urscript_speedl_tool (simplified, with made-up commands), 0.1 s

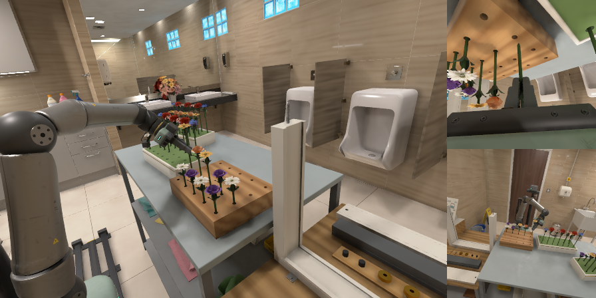R -161 276 758, 74 67 -5, 7 0 100, 5. Base. Camera 566, -4 35 93, 99 10 0

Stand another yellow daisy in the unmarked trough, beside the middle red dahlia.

speedl(in_tool([0.008, 0.164, -0.156, -0.46, -0.07, -0.42]), a=5)
rq_move(255)
set_base([0.000, 0.000, 0.00])
